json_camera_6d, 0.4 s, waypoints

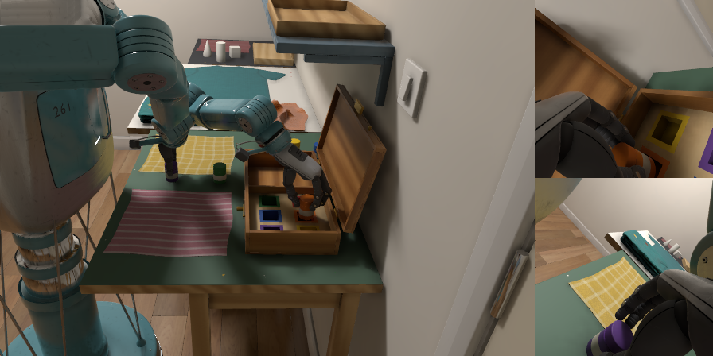R -255 -35 1109, -8 77 64, -20 -64 74, 41, tips 15 18 124, 21 75 126, 4 74 125. L 85 56 944, 10 86 50, -92 -12 38, 24, tips 15 -28 124, 21 -65 125, 4 -70 125. Base. Camera 583, 5 -86 -50
{"right": {"position": [-0.255, -0.035, 1.109], "rotation": [-0.977, 0.062, -0.205, -0.197, -0.640, 0.742], "gripper": 0.041, "thumb": [0.015, 0.018, 0.124], "index": [0.021, 0.075, 0.126], "middle": [0.004, 0.074, 0.125]}, "left": {"position": [0.085, 0.056, 0.944], "rotation": [-0.392, 0.494, -0.776, -0.915, -0.122, 0.384], "gripper": 0.024, "thumb": [0.015, -0.028, 0.124], "index": [0.021, -0.065, 0.125], "middle": [0.004, -0.070, 0.125]}, "base": [0.000, 0.000, 0.000]}

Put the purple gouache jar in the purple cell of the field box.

{"right": {"position": [-0.255, -0.030, 1.112], "rotation": [-0.977, 0.063, -0.203, -0.196, -0.640, 0.743], "gripper": 0.014, "thumb": [0.015, 0.027, 0.123], "index": [0.021, 0.064, 0.126], "middle": [0.004, 0.067, 0.125]}, "left": {"position": [0.083, 0.072, 0.954], "rotation": [-0.391, 0.494, -0.776, -0.915, -0.123, 0.383], "gripper": 0.026, "thumb": [0.015, -0.027, 0.124], "index": [0.021, -0.066, 0.125], "middle": [0.004, -0.071, 0.125]}, "base": [0.000, 0.000, 0.000]}
